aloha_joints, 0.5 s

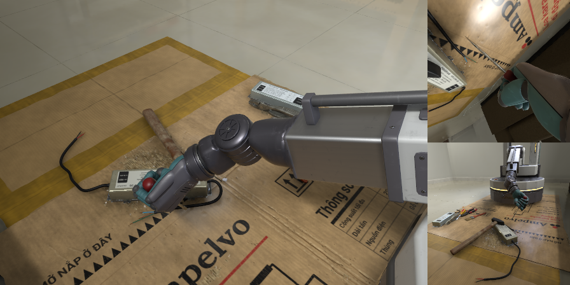R joints -12 67 102 62 -34 165, 724 229 154, 94 24 -24, -34 70 -63, 0, tips 16 64 98, 21 35 70, 5 28 73, -8 26 69, -19 27 65. Torso joints 10. Camera 325 434 655, 51 -53 -68, -72 -69 0
[-0.211, 1.169, 0.102, 1.076, -0.589, 2.873, 0.00, 0.016, 0.064, 0.098, 0.021, 0.035, 0.070, 0.005, 0.028, 0.073, -0.008, 0.026, 0.069, -0.019, 0.027, 0.065, 0.010]

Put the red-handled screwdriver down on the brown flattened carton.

[-0.208, 1.180, 0.102, 0.990, -0.646, 2.862, 0.00, 0.021, 0.082, 0.083, 0.019, 0.031, 0.072, 0.005, 0.028, 0.074, -0.008, 0.026, 0.069, -0.018, 0.030, 0.065, 0.010]
